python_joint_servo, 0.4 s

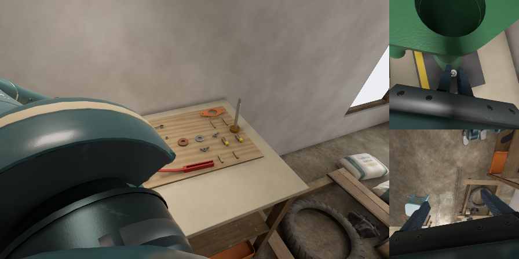R joints -4 119 20 109 122 -93 26, 357 -382 429, 0 0 -100, 0 100 0, 110. L joints 74 116 -126 70 -100 49 107, -57 786 99, -39 32 -87, 64 77 0, 14. Torso joints 479. Base. Head 54 40. Camera 79 69 616, 45 62 -64, 81 -58 0
right.servo_j([-0.072, 2.078, 0.342, 1.895, 2.132, -1.629, 0.448])
right.gripper.move(0.110)
left.servo_j([1.286, 2.027, -2.206, 1.225, -1.737, 0.851, 1.876])
left.gripper.move(0.014)
torso.move(0.479)
base.move(0.000, 0.000, 0.000)
head.move(0.949, 0.700)

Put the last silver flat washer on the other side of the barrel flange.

left.servo_j([1.305, 2.006, -2.248, 1.203, -1.725, 0.830, 1.880])
left.gripper.move(0.012)
head.move(0.947, 0.700)
